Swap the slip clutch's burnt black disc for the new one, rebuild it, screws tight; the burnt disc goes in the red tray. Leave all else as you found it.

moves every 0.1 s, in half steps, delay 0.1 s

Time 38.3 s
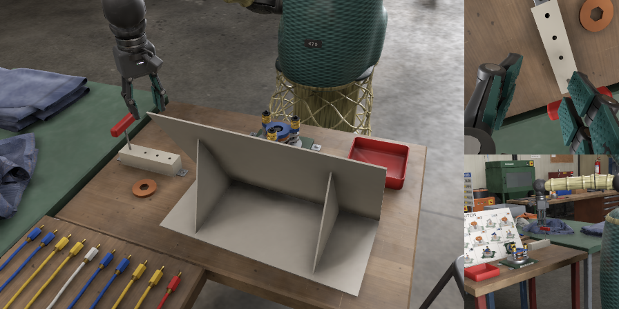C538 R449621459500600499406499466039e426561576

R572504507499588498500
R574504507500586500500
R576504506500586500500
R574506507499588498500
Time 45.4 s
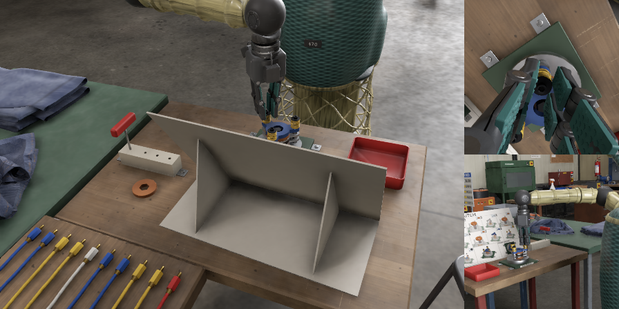C538 R515632465499600499596501527017e434581553

R502500499500500500509
hold
hold
R501498502500516500500
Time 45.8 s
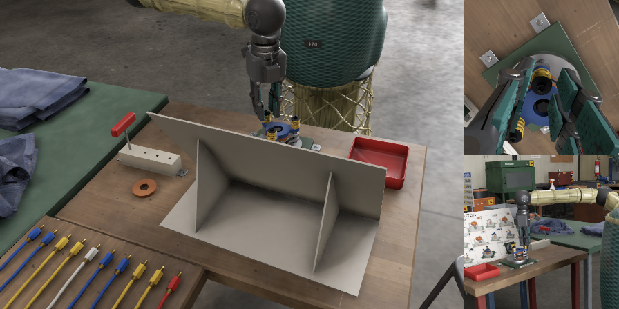C538 R516632465499600499596501527026e434581552

R502500501499554498500
R504500501499586498500
R504500501500600500500
R502500499502604499500
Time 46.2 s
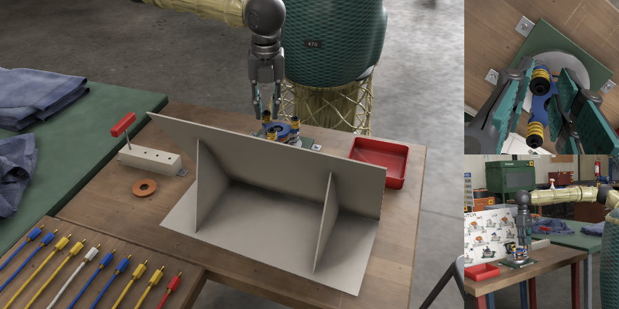C538 R516632465500600499596500472026e435577553

R500500500500604500500
R500500500500604500500e506476507
R501498502500604500500
R500498500500604500500
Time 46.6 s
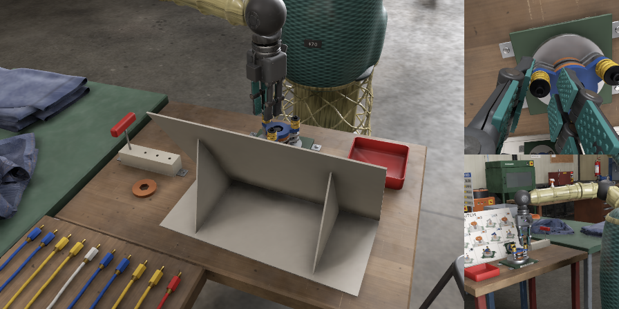C538 R516632465500600499546499411026e437571555

R500498500500604500500
R502498499500602500500
R500500500500602500500
R500500500500604500500e510472508
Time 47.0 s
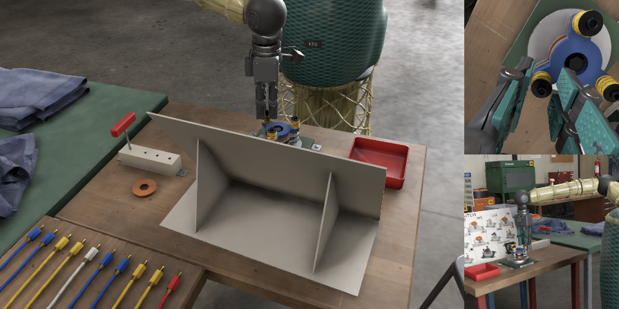C538 R516632465500600500469500405026e440563556

R500498500500604500500
R500500500500602500500
R500498500498602501500
R500498500498604501500
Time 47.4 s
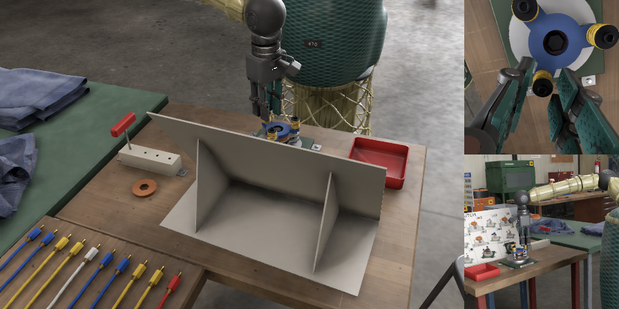C538 R516632465500600499407500464026e443556558

R500498500500604500500
R500498500500606500500
R502498501500608500500
R501498502500610500500
